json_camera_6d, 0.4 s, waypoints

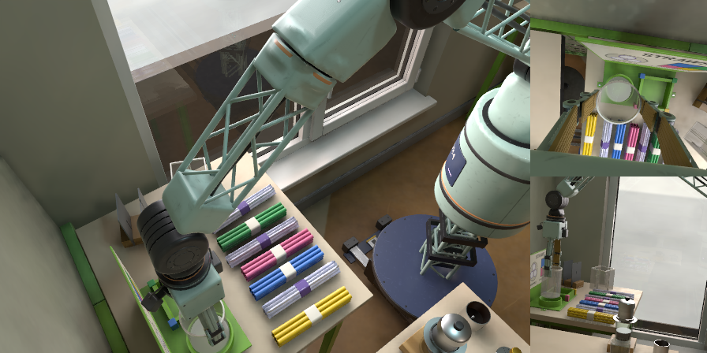R -133 296 866, 1 62 79, -56 -65 51, 95. Base. Camera 1802, -1 -62 -79
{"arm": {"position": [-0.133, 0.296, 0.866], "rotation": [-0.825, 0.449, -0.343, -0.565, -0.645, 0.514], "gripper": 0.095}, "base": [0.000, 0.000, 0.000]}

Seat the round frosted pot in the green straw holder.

{"arm": {"position": [-0.134, 0.302, 0.876], "rotation": [-0.825, 0.448, -0.344, -0.565, -0.646, 0.513], "gripper": 0.087}, "base": [0.000, 0.000, 0.000]}
